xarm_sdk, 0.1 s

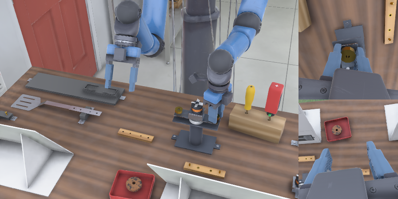R 541 -428 320, 51 -24 -82, -39 -92 3, 66. L 555 -118 150, 0 0 -100, 64 -77 0, 27. Base. Camera 1454 -437 1009, -77 8 -64, 15 99 -5
right.set_servo_cartesian([541.1, -428.2, 319.9, 178.2, -34.5, -21.9])
right.set_gripper_position(597)
left.set_servo_cartesian([555.2, -117.9, 149.9, -180.0, 0.0, 40.1])
left.set_gripper_position(242)
base.move(0.0, 0.0, 0.0)

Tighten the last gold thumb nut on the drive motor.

right.set_servo_cartesian([540.3, -428.3, 320.2, 178.2, -34.5, -22.0])
left.set_servo_cartesian([554.1, -118.0, 150.6, -180.0, 0.0, 13.1])
left.set_gripper_position(170)
base.move(-0.1, -0.1, 0.0)
